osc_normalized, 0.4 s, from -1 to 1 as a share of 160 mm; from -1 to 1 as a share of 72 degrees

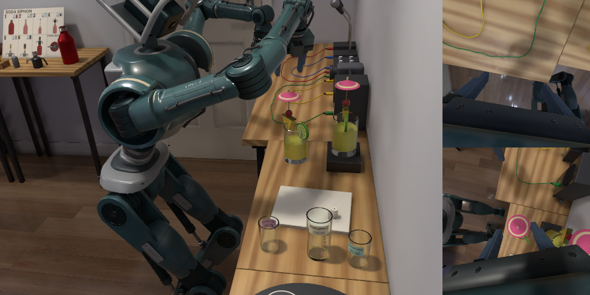R 395 127 292, -15 30 -94, 89 46 0, 60. L 281 390 182, 0 0 -100, 0 -100 0, 110. Base. Camera 531 -1125 742, -24 84 -49, 97 23 -8

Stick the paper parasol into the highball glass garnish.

[0.002, 0.000, 0.036, 0.000, 0.000, 0.000, -0.08, 0.000, 0.000, 0.000, 0.000, 0.000, 0.000, -1.00, 0.000, 0.000, 0.000]
